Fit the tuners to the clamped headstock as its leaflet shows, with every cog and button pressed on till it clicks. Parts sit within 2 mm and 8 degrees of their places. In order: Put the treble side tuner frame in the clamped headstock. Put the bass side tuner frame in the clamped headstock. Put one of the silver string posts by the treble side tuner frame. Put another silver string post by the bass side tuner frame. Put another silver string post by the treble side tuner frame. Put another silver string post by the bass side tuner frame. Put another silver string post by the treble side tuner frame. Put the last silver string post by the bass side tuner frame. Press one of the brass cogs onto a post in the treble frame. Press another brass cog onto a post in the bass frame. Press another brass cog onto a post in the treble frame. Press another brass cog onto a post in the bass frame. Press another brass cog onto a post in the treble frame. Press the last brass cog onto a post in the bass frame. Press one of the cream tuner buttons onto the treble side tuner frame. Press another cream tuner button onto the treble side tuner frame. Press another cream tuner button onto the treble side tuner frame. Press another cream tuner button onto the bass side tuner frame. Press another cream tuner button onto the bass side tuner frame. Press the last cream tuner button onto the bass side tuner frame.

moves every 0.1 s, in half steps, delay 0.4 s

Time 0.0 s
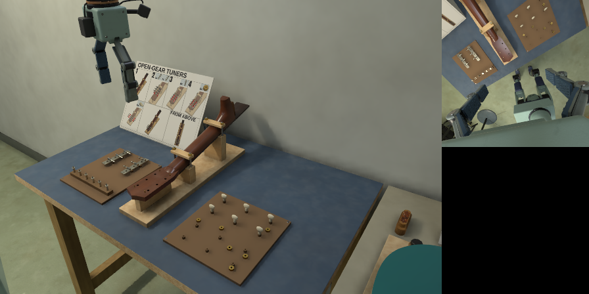C530 R439572439500600499561500421138e378500376

hold
B501498503
B505492510
B510484519
B514476527
B516472532
B518470535
B518471535
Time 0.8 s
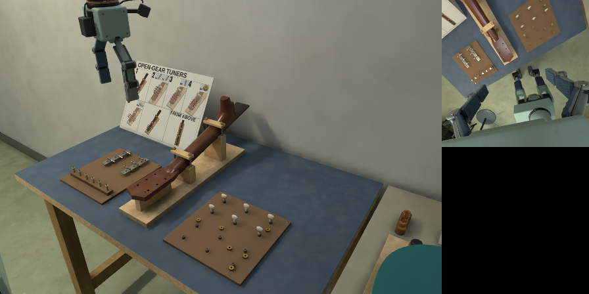C530 R440572439500600499562499422138e379500376

B516474532
B512479525
B508485517
B504493508
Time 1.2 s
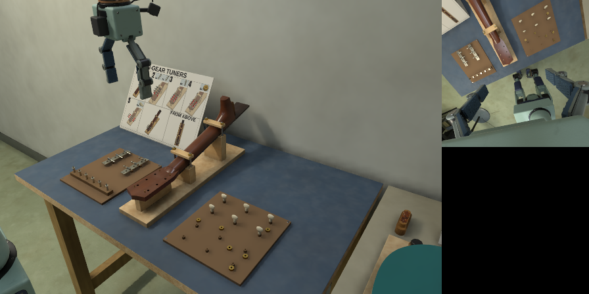C530 R445572441500600499570499429138e390500372

hold
hold
hold
hold
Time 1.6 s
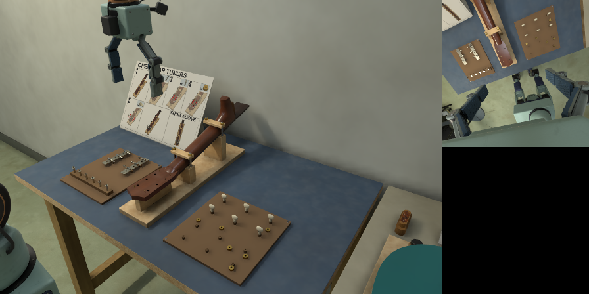C530 R449572443500600499575500433138e400500370

hold
hold
R492512514500498500460
R482526529500494500460
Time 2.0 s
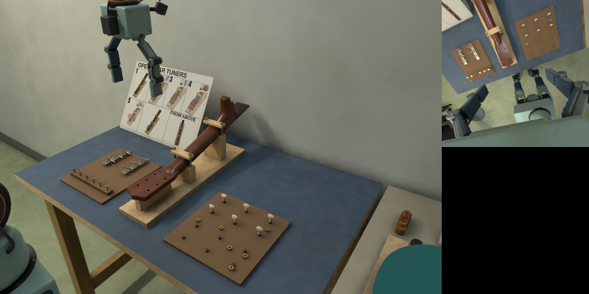C530 R449572443500600499575500433138e400500370

R471542550500484500460
R462554563500474500460
R458560570500466500460
R455564576500458500460
R454566577502456501460
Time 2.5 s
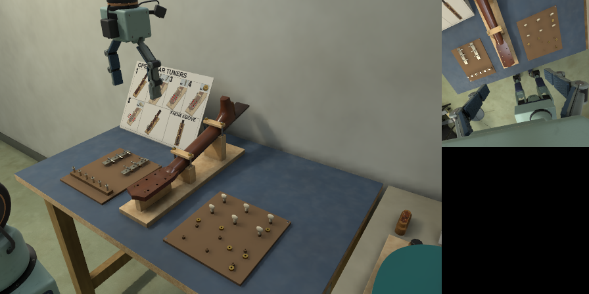C530 R447575446500600499576500435129e400500372

R454566577502456501460
R455564576503456499460
R455566576503456499500
R456566574502456501500
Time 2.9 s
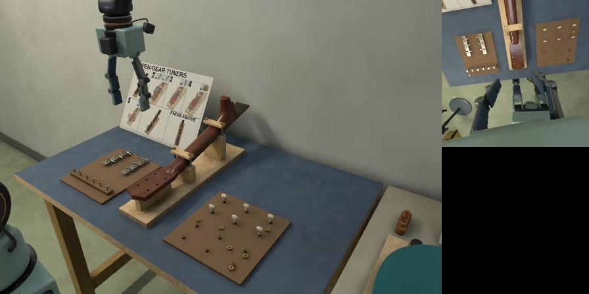C530 R438588461500600498590499456073e401503384

R453568575502454501500
R455566576502456501500
R456566574502456501500
R455568576504454502500
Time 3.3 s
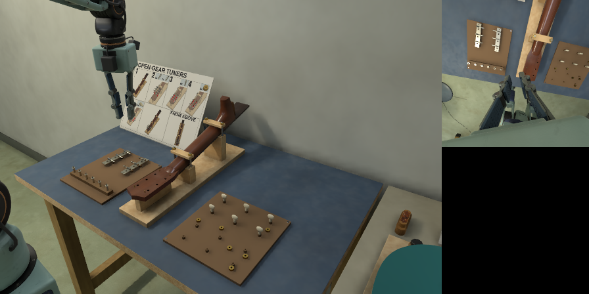C530 R428602478500600498599500489018e401509398

R456568574504456500500
R457570572503456499500
R459572571502456501500
R460574570502456501500
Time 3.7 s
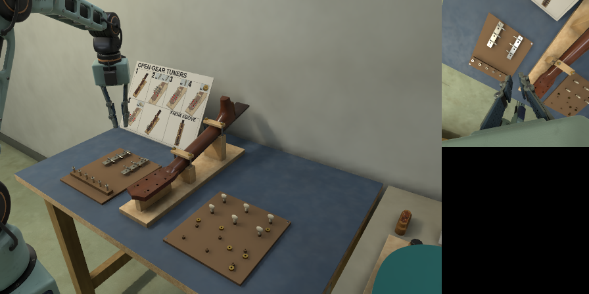C530 R418618494499600498597501523018e402519414

R460576567503456499500
R463578560503464499500
R469582554504470502500
R484566534504482502500
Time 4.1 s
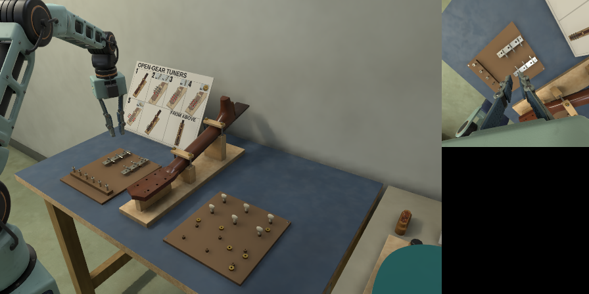C530 R408633510499600498584502554018e402533429

R491546516
R497522505
hold
hold
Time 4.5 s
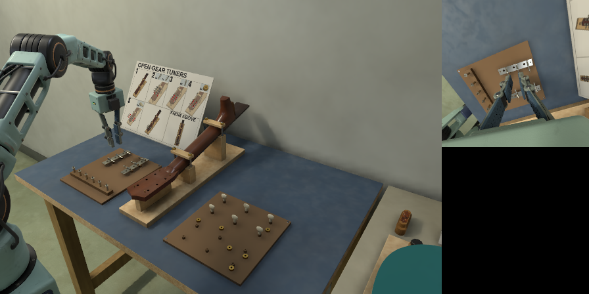C530 R400651523499600498565502576018e400553441

hold
hold
hold
hold
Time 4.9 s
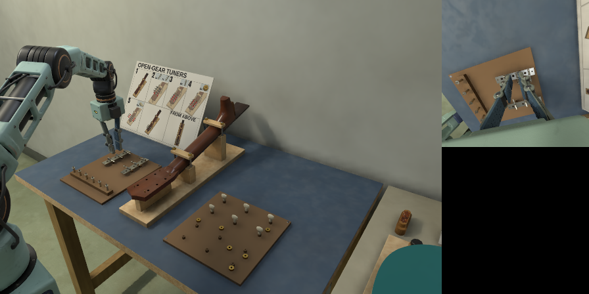C530 R399657525499600499563502578018e400558443

R502512501501500498500
R502524501
R501528503499500497500
R501522503
R502514501
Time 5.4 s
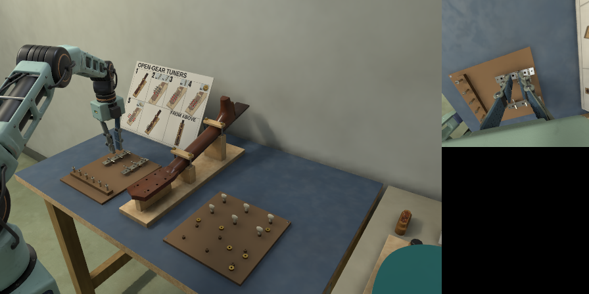C530 R399657525499600499563501578018e400557443

hold
hold
R500500500500500500482
hold
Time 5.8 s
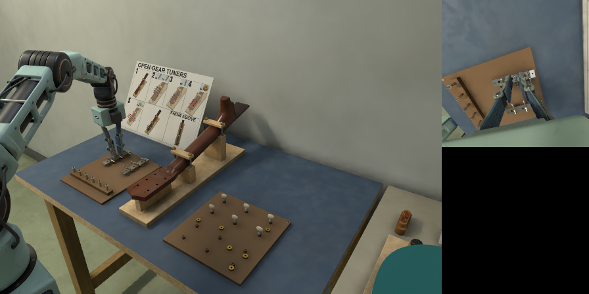C530 R399663526501600499563501578018e399561444

hold
hold
hold
hold
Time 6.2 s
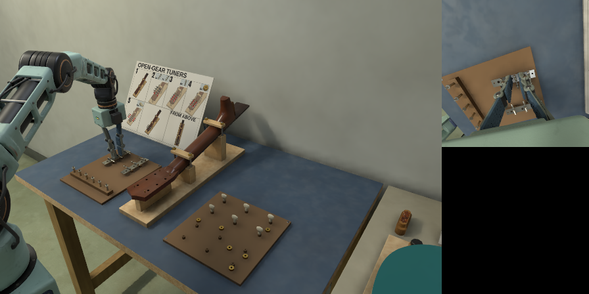C530 R400663526501600499563501578015e399561444

hold
hold
R501480498
R504462493
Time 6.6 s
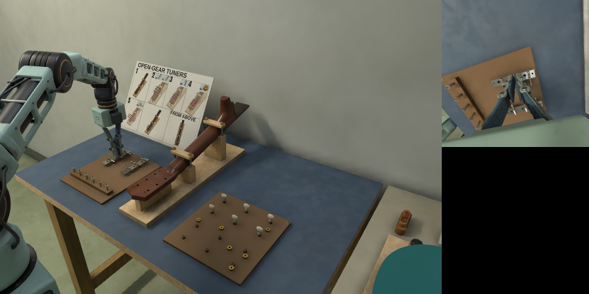C530 R400663526501600499563501578005e399561444

R518452475e502446479
R534452457
R546454440500498500500
R556456430
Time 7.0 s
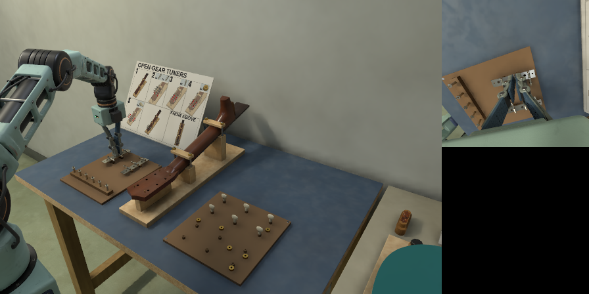C530 R400660526501600499563500578005e399560444

R558458426
R559462425497498501500
R559466423
R559468423498498499500
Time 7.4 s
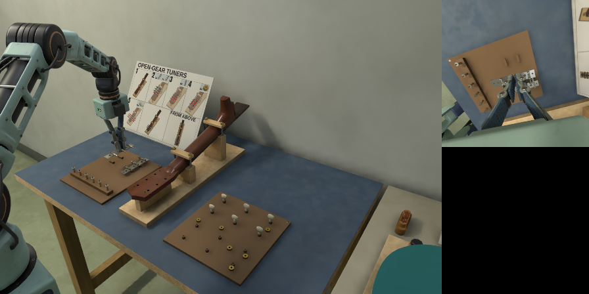C530 R408650515501600500562499578005e402545437

R559470423498498499500
R559470423
R561474424499498502500
R562476422500496500500
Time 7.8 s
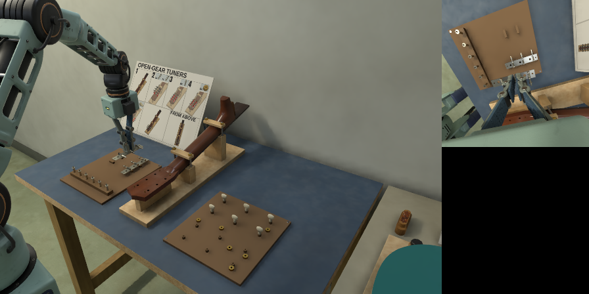C530 R421642498500600500562500579005e408529425

R563478420
R560480421498498499500
R559490425
R551498434497498501500
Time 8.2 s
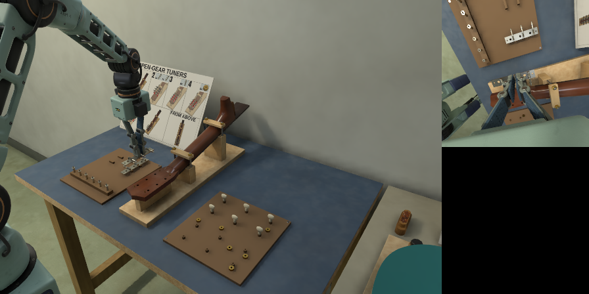C530 R434636481500600501560500580005e413519412

R534510457
R519518478
R506516492
hold
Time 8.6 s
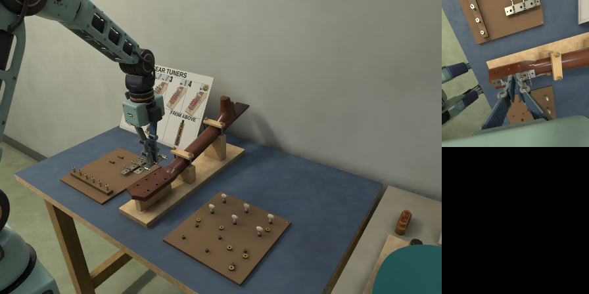C530 R447633464500600501559499581005e416512399

hold
hold
hold
hold
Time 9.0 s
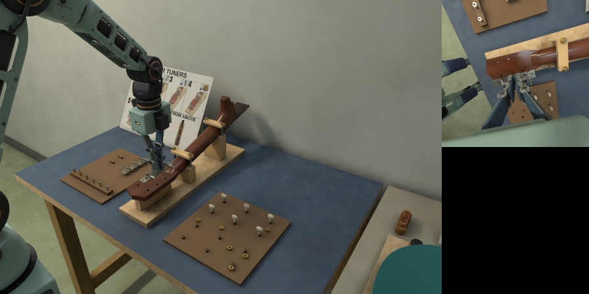C530 R451636460500600500558500581005e419512398

hold
R500514500
R501530503e500510516
R501536503
R499534502
R500524500
R500516500
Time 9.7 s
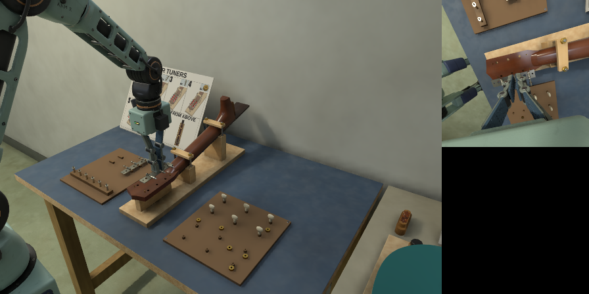C530 R451637460500600500558500581005e419512398

R500512500
R500512500
hold
R500502500
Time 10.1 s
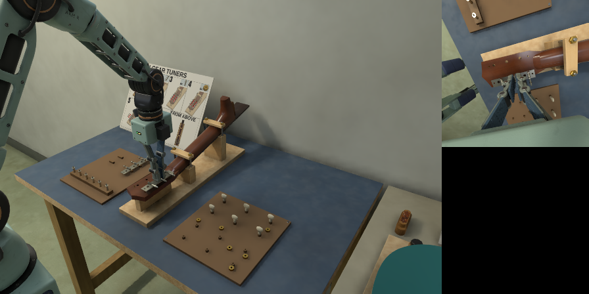C530 R451644460500600500558500581005e420515402

hold
hold
R500502500500500500514
R500502500500500500513
hold
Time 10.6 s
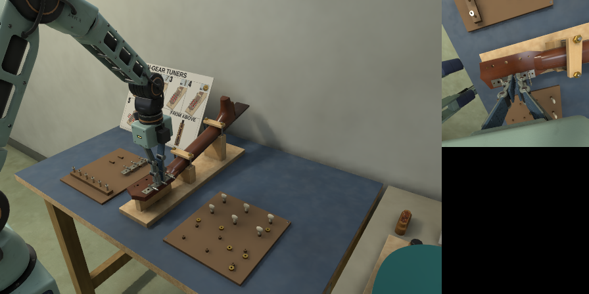C530 R451646460500600500558500581005e421515403

hold
R500492500
R500472500
R493456512
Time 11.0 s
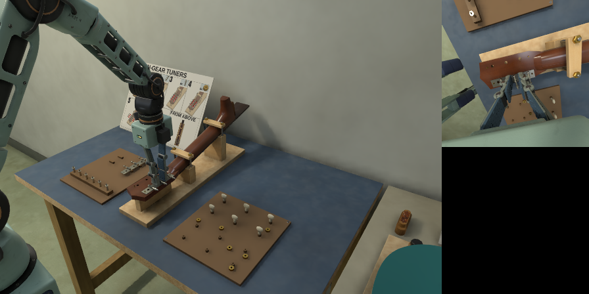C530 R451646460500600500558500581019e421515403

R479454530
R465468552
R456482574
R448496588
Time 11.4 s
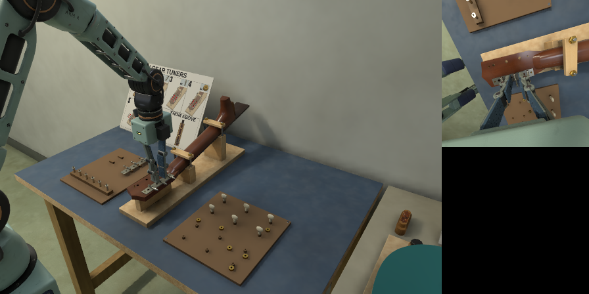C530 R451642460500600500558500581019e420514402

R447508587
R445518586
R448524584
R447534585
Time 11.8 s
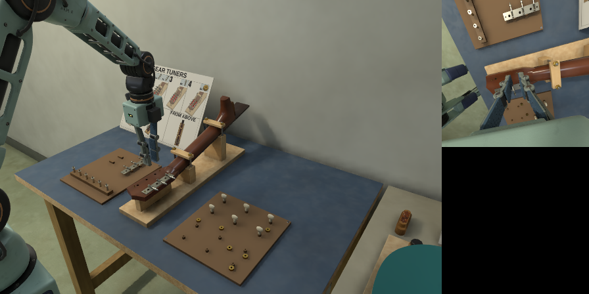C530 R443636474500600500558500581019e417515404

R449542582501500503500
R453550575
R461556565
R470558547
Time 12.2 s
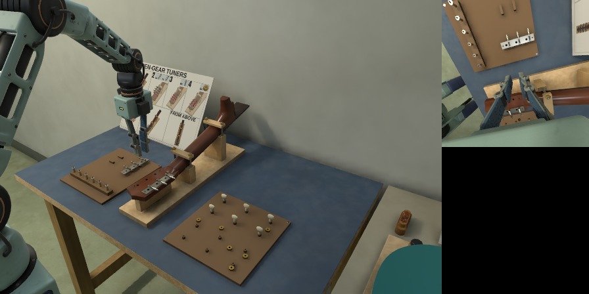C530 R431640493500600499558501581019e414524417

R486548526
R498530508
R500512500
R500502500
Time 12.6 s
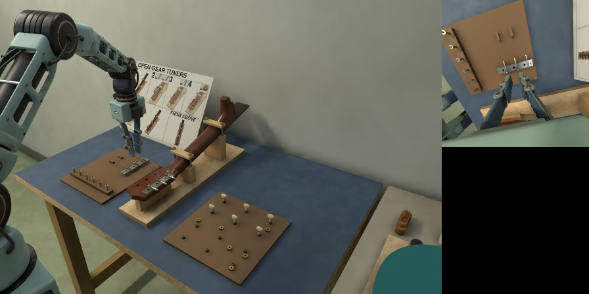C530 R421651508499600498558502581019e411538431

hold
hold
hold
hold
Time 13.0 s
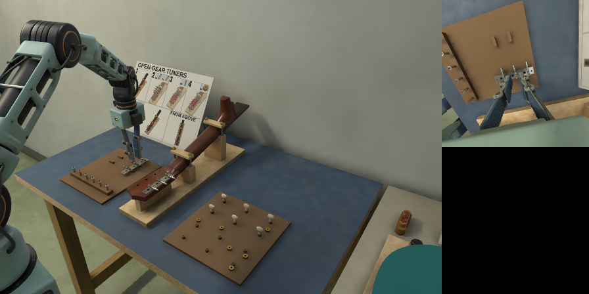C530 R420657510499600499558501581019e411543435

hold
R502512501
R502526501
R502528501e492516511
R502524501499500497500e491512509
Re497506505
R500504500500500500500
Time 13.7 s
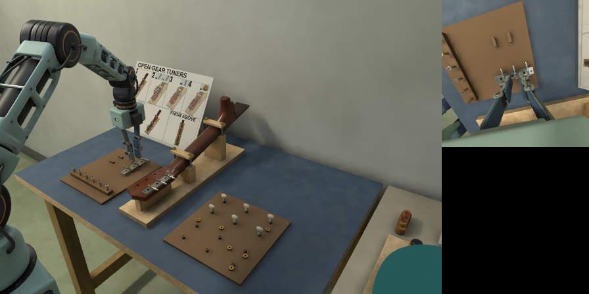C530 R420658510499600499558501581019e411544435

hold
R500500500500500500481
hold
R500500500
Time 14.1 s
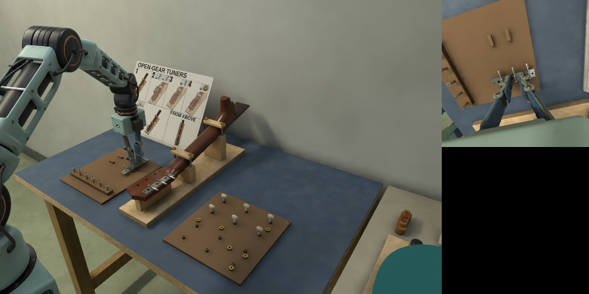C530 R420663510500600499558501581019e410546437

hold
hold
hold
hold
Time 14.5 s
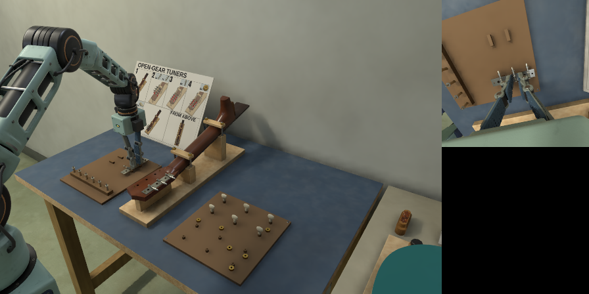C530 R420663510500600499558501581010e410546437

hold
R501480498
R504458493
R512442473
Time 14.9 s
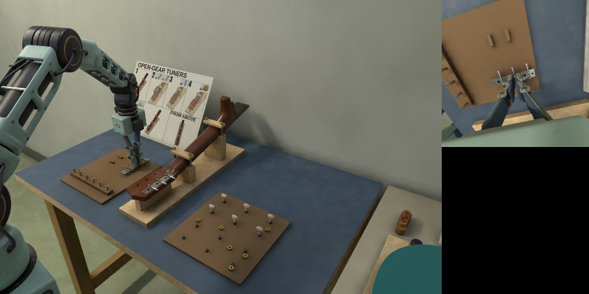C530 R420663510500600499558501581005e410546437

R524436451
R533438434
R536444424
R538452421
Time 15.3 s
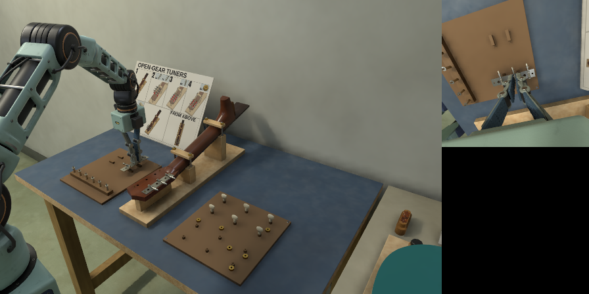C530 R421659510500600499558501581005e410544435

R539456419500500500500
R541458415
R541462415
R540472421
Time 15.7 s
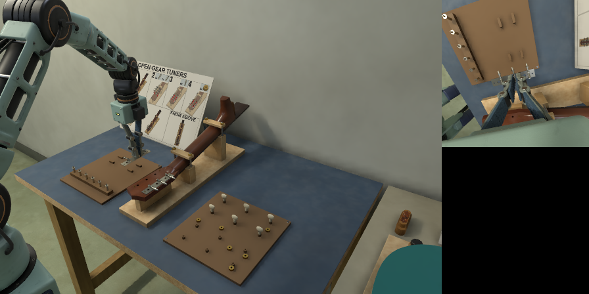C530 R427645496500600500558500581005e413528423

R535482430
R524498451
R513510475
R506510492
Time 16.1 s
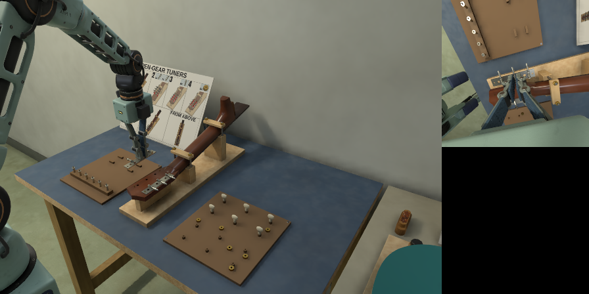C530 R436636478500600501558499581005e414516407

hold
hold
hold
hold
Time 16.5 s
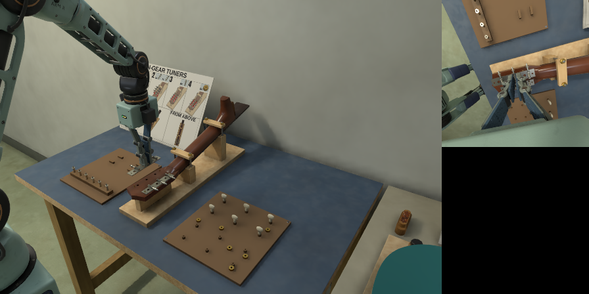C530 R441635467500600500558500581005e415512401

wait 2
R500516500
R502532501
R502538501499500502500e504516522
R503532499
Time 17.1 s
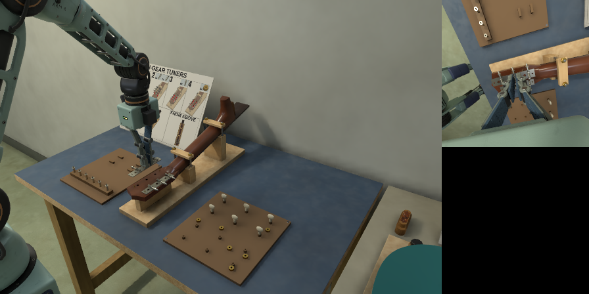C530 R442635467500600500558500581005e416512401

R500524500
R501516498
R500512500
R500512500
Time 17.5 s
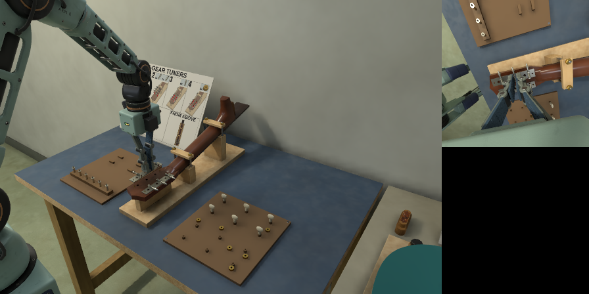C530 R442641467499600499558501581005e417514404

hold
hold
R500504500499500502514
R500504500499500502513
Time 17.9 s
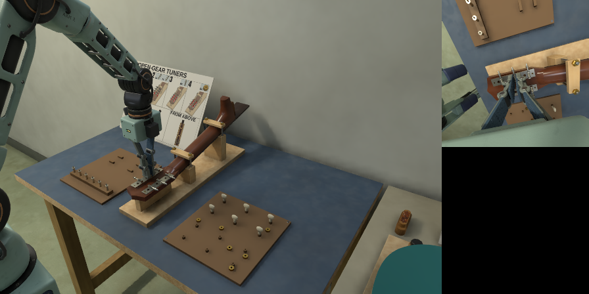C530 R442645466499600500558501581005e417516406

R500502500
hold
R500498500500500500495
R500478500
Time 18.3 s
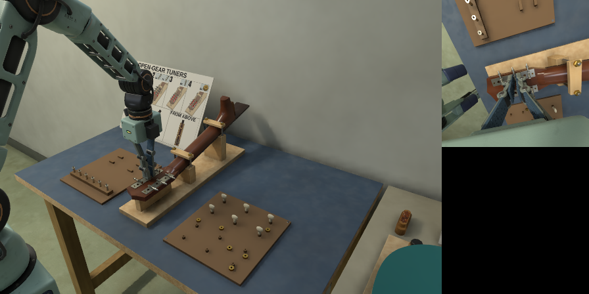C530 R442646466499600499558501581010e418517406

R497456501500506500500
R483450502501526498500
R469460504498544499500
R454480505498552499500
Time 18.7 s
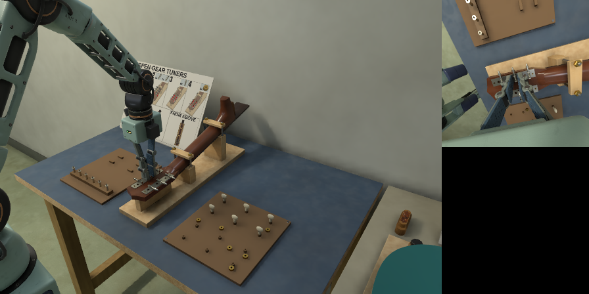C530 R442645466498600499558502581014e418517406

R451494508500556500500
R446506507500558500500
R448512508500558500500
R449516507500558500500
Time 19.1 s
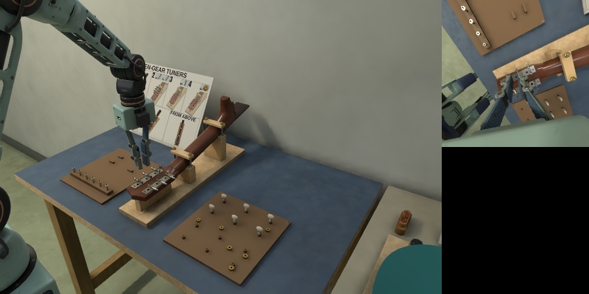C530 R437636467499600499576501565014e413513402

R447518506500558500500
R452520506500556500500
R452524506500556500500
R453526507502558501500
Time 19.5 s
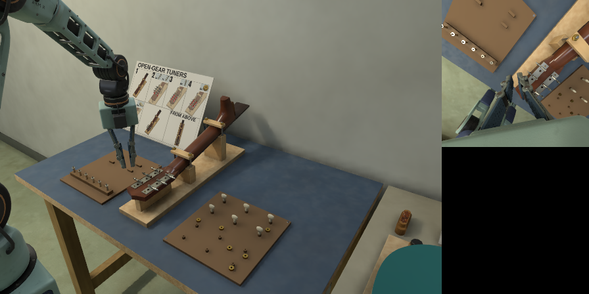C530 R425637469500600499597500526014e406512403

R454528505502558501500
R456532506500556500500
R461534504499550502500
R473534504502534501500
